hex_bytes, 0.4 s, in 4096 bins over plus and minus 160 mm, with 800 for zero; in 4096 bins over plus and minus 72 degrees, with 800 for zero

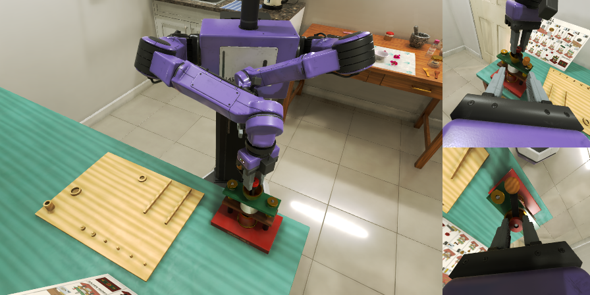R 99 536 430, 0 100 0, 84 0 54, 28. L 99 504 595, 1 34 -94, -100 0 -1, 46. Base. Camera 1553, 1 69 72, 100 -2 0

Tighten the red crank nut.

7E27EB8017FF7F554EFF6800800800800800800831800800800
